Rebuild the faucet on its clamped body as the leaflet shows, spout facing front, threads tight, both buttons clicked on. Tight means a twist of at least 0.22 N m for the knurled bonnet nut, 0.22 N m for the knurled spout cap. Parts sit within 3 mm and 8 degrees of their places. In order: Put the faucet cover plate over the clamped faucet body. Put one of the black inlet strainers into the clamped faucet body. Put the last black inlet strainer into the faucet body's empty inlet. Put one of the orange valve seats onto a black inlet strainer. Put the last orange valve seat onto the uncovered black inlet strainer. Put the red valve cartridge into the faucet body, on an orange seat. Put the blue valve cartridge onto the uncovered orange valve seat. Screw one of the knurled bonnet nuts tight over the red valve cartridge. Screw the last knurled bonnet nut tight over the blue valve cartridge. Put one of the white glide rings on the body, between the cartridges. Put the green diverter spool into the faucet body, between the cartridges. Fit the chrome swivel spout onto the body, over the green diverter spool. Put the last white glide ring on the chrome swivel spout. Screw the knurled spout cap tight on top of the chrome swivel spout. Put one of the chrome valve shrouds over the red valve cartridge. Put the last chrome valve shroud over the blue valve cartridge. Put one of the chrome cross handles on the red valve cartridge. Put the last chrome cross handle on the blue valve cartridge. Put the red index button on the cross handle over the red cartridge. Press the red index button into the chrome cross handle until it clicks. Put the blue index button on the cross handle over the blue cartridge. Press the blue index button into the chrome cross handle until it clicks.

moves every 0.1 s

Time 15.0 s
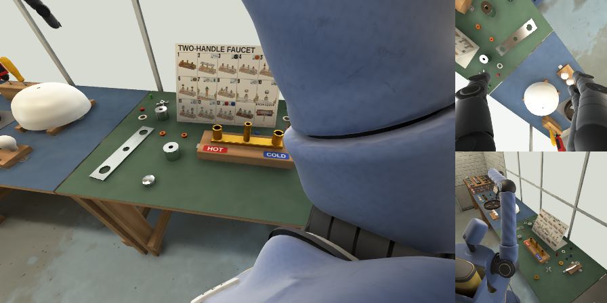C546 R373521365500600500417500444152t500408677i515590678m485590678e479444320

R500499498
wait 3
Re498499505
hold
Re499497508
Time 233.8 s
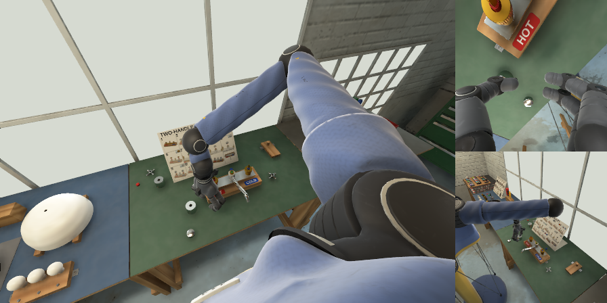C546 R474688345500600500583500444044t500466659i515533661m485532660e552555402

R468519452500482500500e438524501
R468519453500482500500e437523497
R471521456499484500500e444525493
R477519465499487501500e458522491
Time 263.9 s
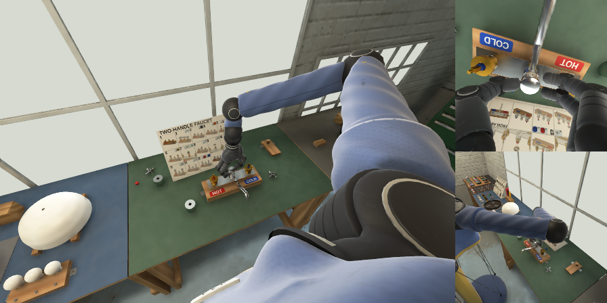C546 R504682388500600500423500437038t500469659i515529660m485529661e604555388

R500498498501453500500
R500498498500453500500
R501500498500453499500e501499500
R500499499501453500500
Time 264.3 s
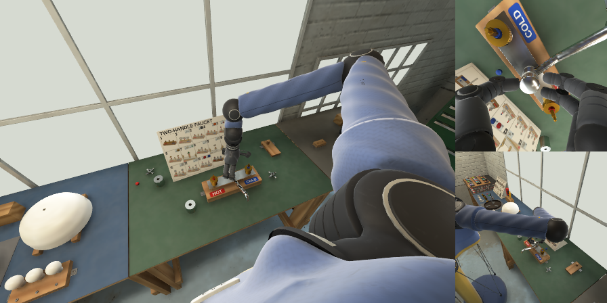C546 R504683388500600500484500401038t500469659i515529660m485529661e603555389

R500499498501453500500e500496500
R500499498500453500500
R499498499500453500500
R500498499501453500500t500501500e499498500
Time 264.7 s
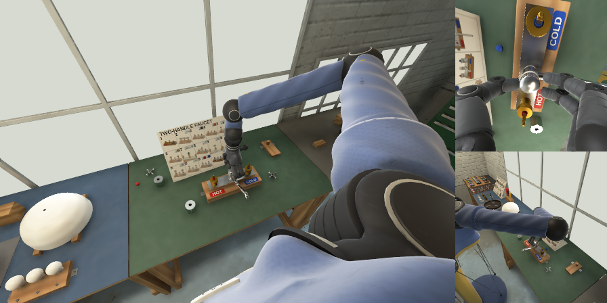C546 R504684388500600499553500415038t500469659i515529660m485529661e603554389

R500498498501453500500
R499498498501453500500e500496500
R500499499500453500500
R500498499500453500500
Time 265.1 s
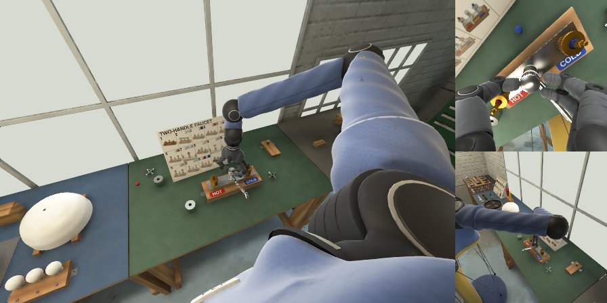C546 R504684388500600500596500471037t500470659i515529660m485529661e602551389

R500498499500453500500e500495500
R500498499501453500500
R499499499501453500500
R499499498500456500500e500498500
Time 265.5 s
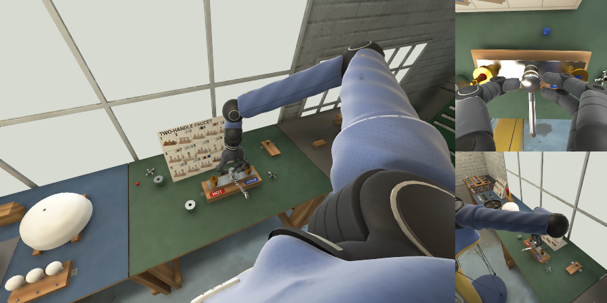C546 R504684388500600500591500541037t500470659i515529660m485529661e601550389

R500498499500464500500
R500498499500480500500
hold
hold
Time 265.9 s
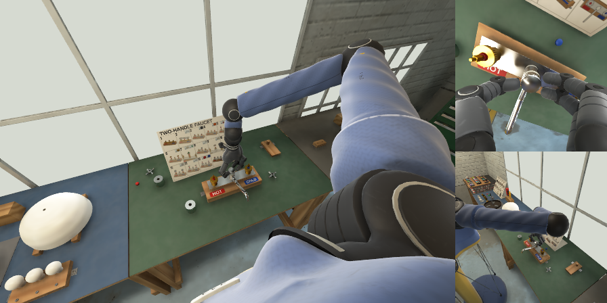C546 R504683388500600499572500570037t500470659i515529660m485529661e601548390

Rt500501500i500499500m500498500
Rt500505500i500495500m500494500
hold
Rt500501500i500495500m500494500
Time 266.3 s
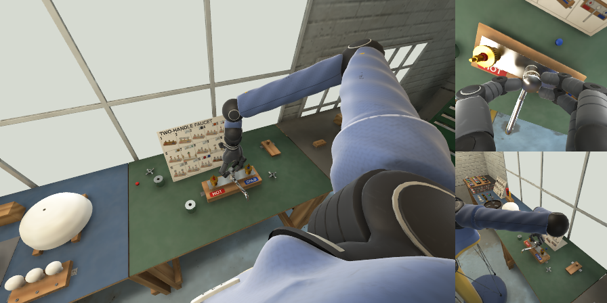C546 R504683388500600499572501569029t500473659i515525660m485524660e601549390

Rt500498499i500495500m500494499
Ri500495500m500494499
Rt500503498i500498499m500498498
Rt500510496i500495497m500495497
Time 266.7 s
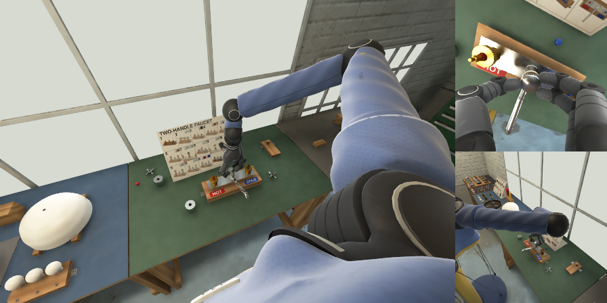C546 R504683388500600499572501569027t500472658i515522660m485520660e601549389

Rt500515494i500492495m500491495
R499498498500512500500i500490495
R500498498500530500500t500514494i500488495m500488495e502501499
R500498499500541500500
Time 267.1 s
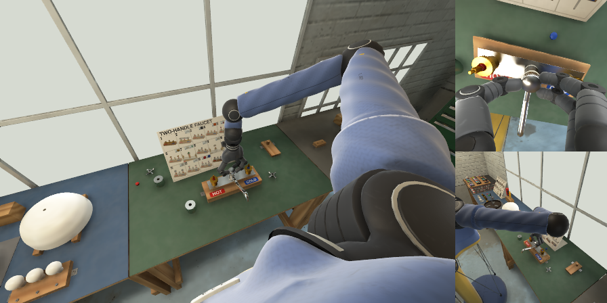C546 R504684388500600499589500545025t500474658i515523660m485521660e601549389

R500499498500545500500
R500499498500546500500
R500499498500547500500e505504498
R501499498500547500500
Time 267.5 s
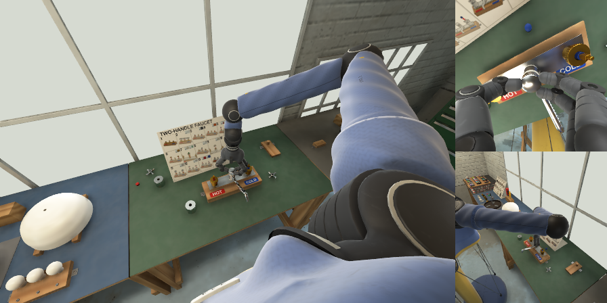C546 R504685388500600500597500476025t500474658i515522660m485520660e602552389

R501499498500547500500
R501499498500547500500
R501499498500547500500
R501499498500546500500
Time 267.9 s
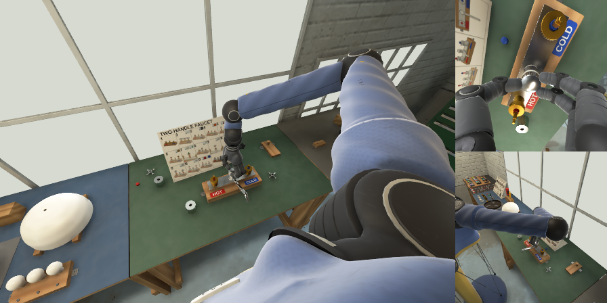C546 R504685388500600500558500418025t500474658i515522660m485520660e603554389

R501499498500546500500
R501499497500547500500e501499500
R502499497500547500500
R502499497500546500500e504502499
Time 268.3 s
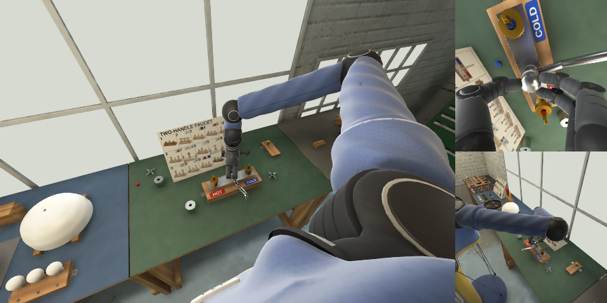C546 R504684388500600500491500400025t500474658i515522660m485520660e603555389

R502499497500546500500
R502499496500547500500e503503499
R501499496500547500500e504504499
R501499496499547500500e502504499
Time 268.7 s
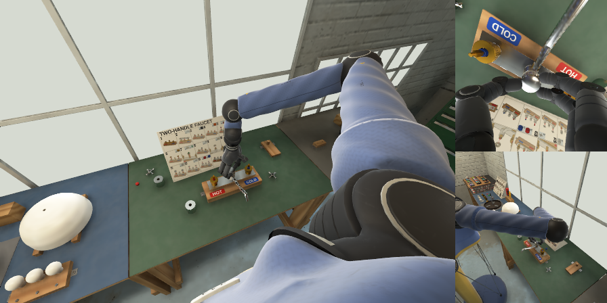C546 R504684388500600500428500431025t500474658i515522660m485520660e603556388

R501499496499547500500i500488493e502503499
R501499496500546500500
R501499496500546500500
R500499496500547500500
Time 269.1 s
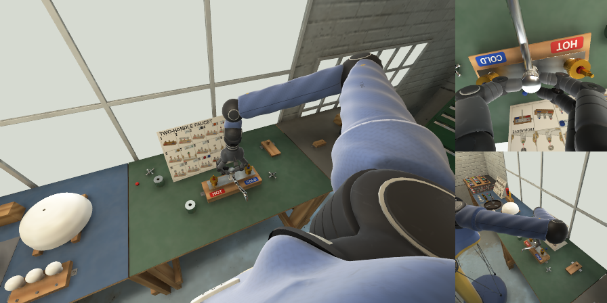C546 R504684388500600500400500495025t500474658i515522660m485521660e604557388

R500498496500546500500e502503499
R500499496500544500500e502502499
R500499498500539500500e503501499
R500499499500524500500t500513495m500485493
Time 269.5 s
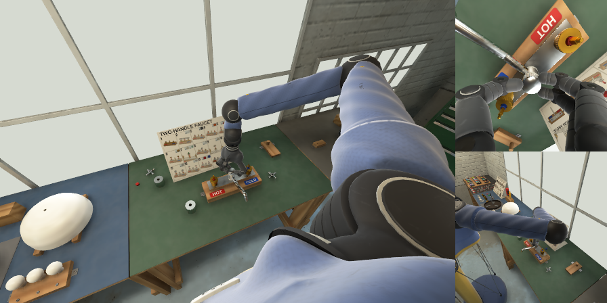C546 R504684388500600500414500552025t500475658i515521659m485523661e604558388

hold
hold
R500500500500502500500
R500500500500509500500i500490495m500484492
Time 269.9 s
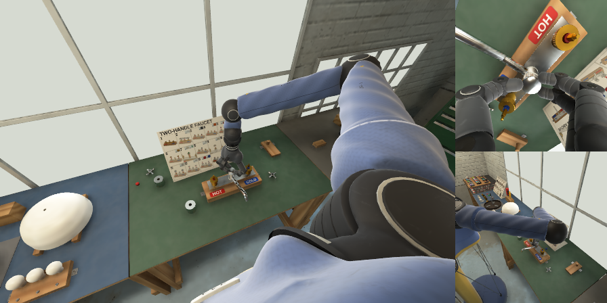C546 R504684388500600500417500556025t500474658i515520659m485523661e604558389

R500500500500517500500
R501500500500520500500
R502500500500519500500
R503500501500513500500
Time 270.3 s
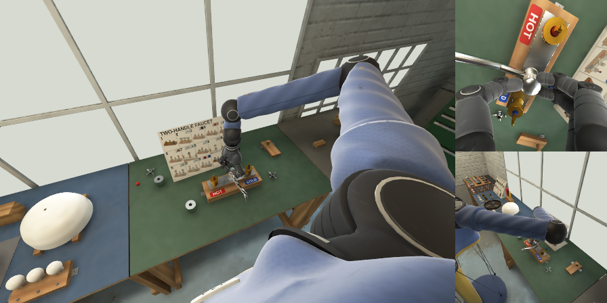C546 R504684388500600500434500575023t500475658i515517659m485524661e604559389

Ri500494496m500483491
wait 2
Rt500507497i500497498m500491496
Rt500499500i500499500m500499500
Rt500498500i500502500m500501500
Rt500497500i500503500m500503500
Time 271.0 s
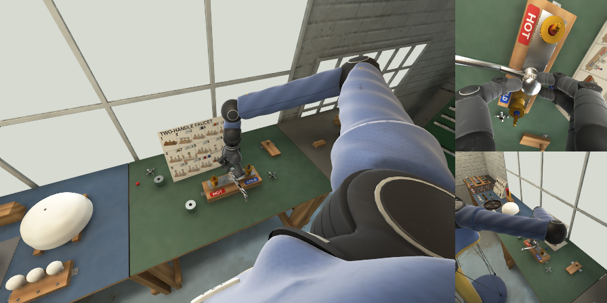C546 R504684388500600500436500577027t500473658i515519659m485525661e604560389

Rt500496500i500504500m500504500
Rt500492501i500511500m500508499
R502499500t500494500i500514501m500506499
Rt500498500i500515502m500503499
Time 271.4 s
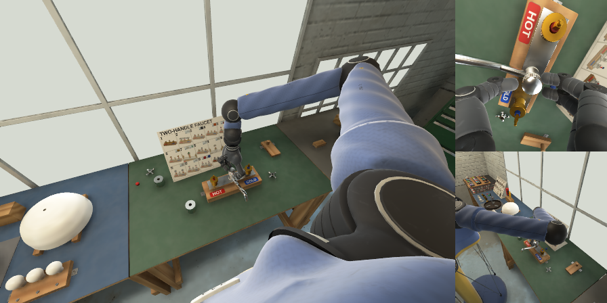C546 R504684388501600500436500577042t500466659i515529659m485532661e604560388

Ri500509502
Ri500501501
Ri500498500
hold
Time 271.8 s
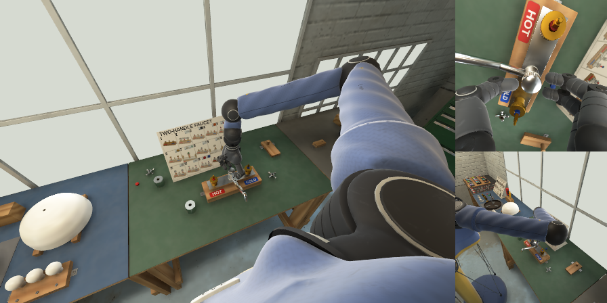C546 R504684388501600500437501577043t500467659i515533660m485532660e604560388

Ri500498500
hold
R500497498t500497501i500503502m500504502
R499489497500498500500t500493507i500507507m500507507
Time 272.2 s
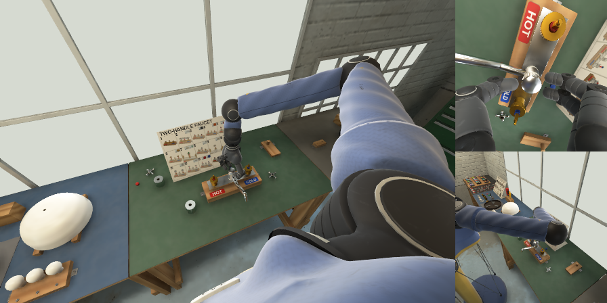C546 R504683388501600500436501577046t500465659i515534662m485534662e604559388

R496479492500495500500t500492509i500507508m500507508
R487474480501486500500i500505506m500505506e493488504
R477475467501476500500t500496504
R469484456500468500500t500499501i500501501
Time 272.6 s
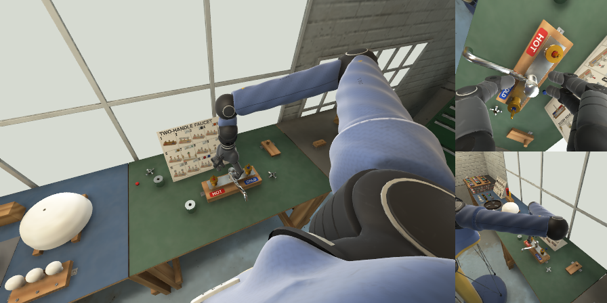C546 R497673378500600501418499557061t500457669i515540669m485541669e600555390

R464495451500463499500t500498500
R459503453500460499500t500501499e446503519
R455510458499459499500
R450516468499460500500
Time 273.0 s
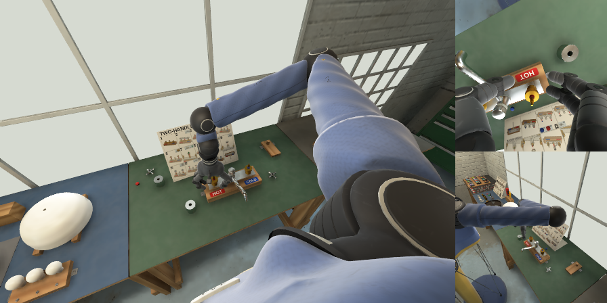C546 R479676359501600500400501499060t500458668i515541669m485541669e575556399

R448521477500462500500e435510511
R449525484500466501500e435498507
R452526491500470501500e444498504
R462525495500476501500e460507501
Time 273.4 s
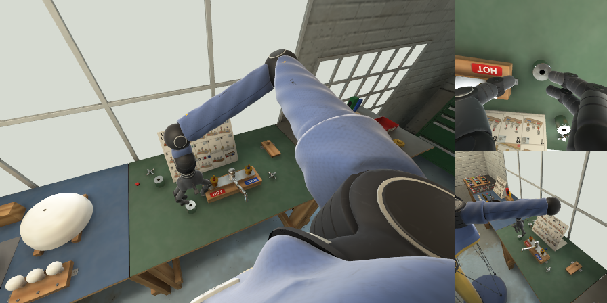C546 R457689353501600500413501451060t500458668i515541669m485541669e545558402

R473522496500482501500e474514499
R485517498500490501500
R493512499500496501500
R499506499
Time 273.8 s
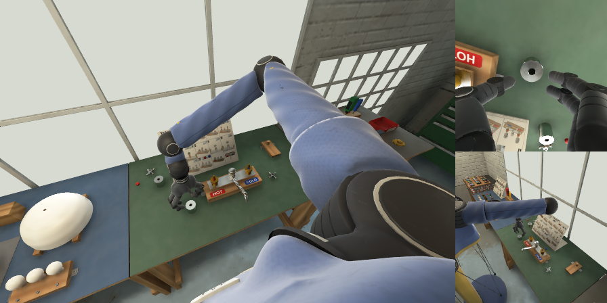C546 R451696353500600500420500440060t500458668i515541669m485541669e536563401

R500501498
hold
hold
hold
hold
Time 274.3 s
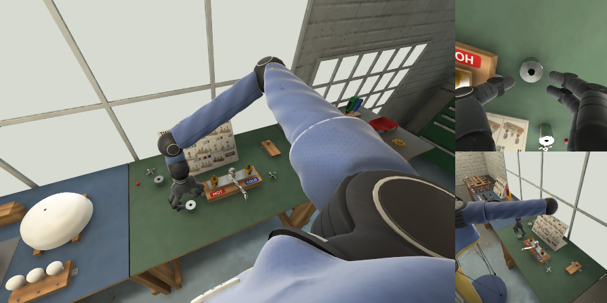C546 R451696353500600500420500440060t500458668i515541669m485541669e536564402

R503503495
R504508491
R503513492
R501516496
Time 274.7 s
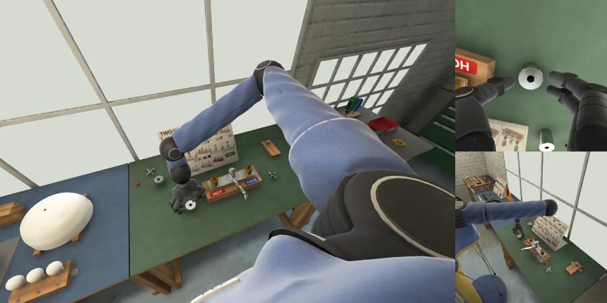C546 R453701351500600500420500440060t500458668i515541669m485541669e536567401

R500519498
R500519498e498513498
R500515498e499509499
R500510499
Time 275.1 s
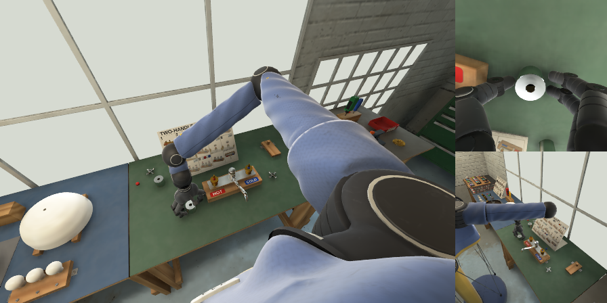C546 R453708350500600500420500440060t500458668i515541669m485541669e534571401

R500505499
hold
hold
Rt500502497i500496494m500496494
Rt500505493i500495493m500495493
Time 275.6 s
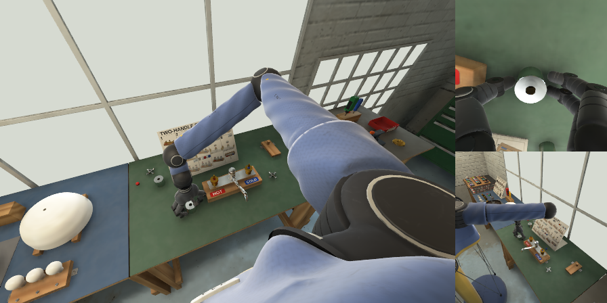C546 R453709350500600500420500440055t500460666i515538666m485538666e534572401

Ri500495492m500495492
Rt500502496i500496496m500496496
Rt500501497i500496498m500496498
Rt500501498i500496500m500496500
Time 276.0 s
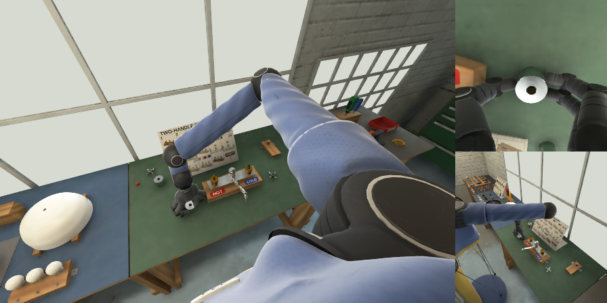C546 R453709350500600500420500440046t500463659i515532660m485532660e534572401

Rt500502499i500495500m500495500
Rt500500502i500495500m500495500
Rt500501501i500499499m500499499
Rt500504500i500499499m500499499
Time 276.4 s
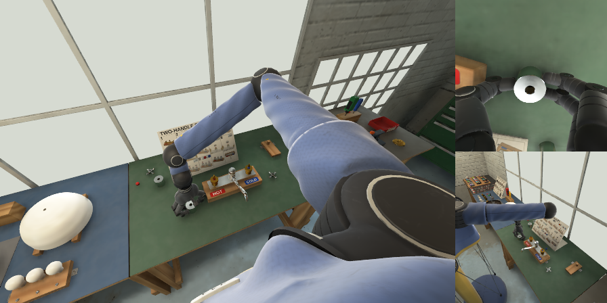C546 R453709350500600500420500440044t500463661i515530660m485530660e534572401

Rt500507498i500497498m500497498
Rt500507497
R500497499t500507496i500495498m500495498
R502489500500497500500t500506497
